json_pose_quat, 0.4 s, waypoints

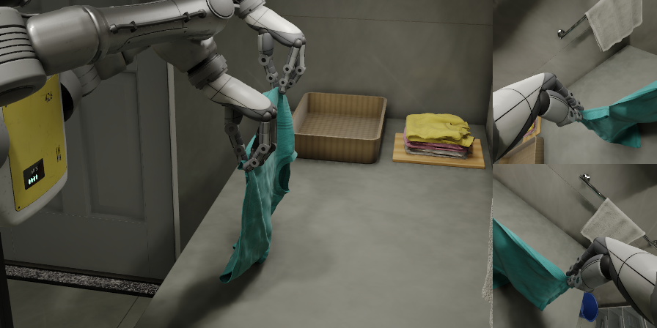R 574 -134 274, 0 0 -100, 100 1 0, 0, tips 17 40 135, 25 53 135, 6 53 135, -11 52 131. L 580 109 329, 0 0 -100, -100 -1 0, 0, tips 17 -42 135, 26 -55 136, 6 -55 136, -11 -51 131. Base. Camera 810 -1219 726, -20 90 -38, 98 22 0
{"right": {"position": [0.574, -0.134, 0.274], "rotation": [0.000, -0.703, -0.712, 0.003], "gripper": 0.000, "thumb": [0.017, 0.040, 0.135], "index": [0.025, 0.053, 0.135], "middle": [0.006, 0.053, 0.135], "ring": [-0.011, 0.052, 0.131]}, "left": {"position": [0.580, 0.109, 0.329], "rotation": [0.001, -0.710, 0.704, 0.002], "gripper": 0.000, "thumb": [0.017, -0.042, 0.135], "index": [0.026, -0.055, 0.136], "middle": [0.006, -0.055, 0.136], "ring": [-0.011, -0.051, 0.131]}, "base": [0.000, 0.000, 0.000]}

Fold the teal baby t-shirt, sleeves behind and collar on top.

{"right": {"position": [0.606, -0.134, 0.247], "rotation": [-0.001, -0.703, -0.711, 0.001], "thumb": [0.022, 0.076, 0.118], "index": [0.020, 0.034, 0.126], "middle": [0.006, 0.046, 0.131]}, "left": {"position": [0.615, 0.110, 0.302], "rotation": [0.002, -0.710, 0.704, 0.000], "thumb": [0.022, -0.078, 0.118], "index": [0.019, -0.035, 0.127], "middle": [0.005, -0.045, 0.131]}}
